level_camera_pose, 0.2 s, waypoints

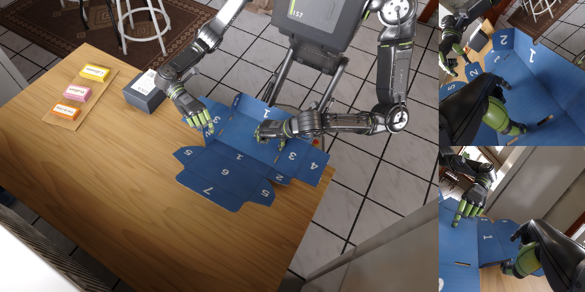R -41 832 574, 40 78 -48, 50 -62 -60, 32, tips 14 14 124, 15 78 126, 6 43 74, -10 40 66, -21 40 59. L 173 901 567, -5 100 -7, 83 0 -56, 55, tips 15 1 124, 15 -95 125, 6 -44 75, -10 -41 66, -22 -39 60. Base. Camera 918, 0 85 52, 100 0 0
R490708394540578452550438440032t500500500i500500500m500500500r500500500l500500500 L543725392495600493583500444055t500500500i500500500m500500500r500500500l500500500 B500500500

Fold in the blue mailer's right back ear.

R499706389536577448544436436027t503504500m500500499r499500499 L544729391496600494583499444041t500489501i501509501
